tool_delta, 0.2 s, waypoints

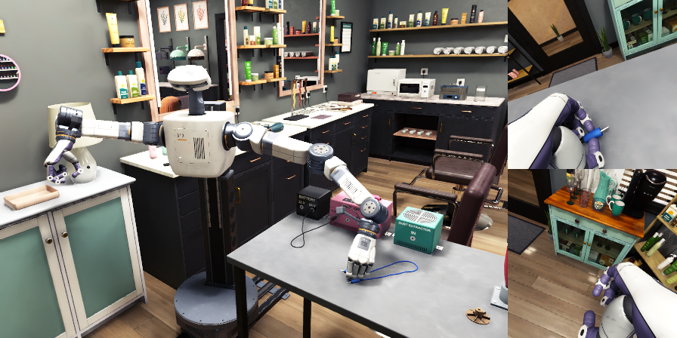R -615 390 1084, 38 92 -11, -64 17 -75, 12, tips 18 28 106, 18 67 108, 6 43 74, -10 40 66, -21 39 59. L 284 697 966, -19 98 8, 39 0 92, 2, tips 17 -33 107, 18 -57 109, 6 -43 74, -10 -40 66, -22 -39 60. Camera 693, -1 32 95, 100 3 0

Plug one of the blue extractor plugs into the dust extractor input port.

R500500500500500500501t500500500i500500500m500501499r500500500l500500500 L500500501500500500498t501494496i502507495m500500498r500500497l501500498
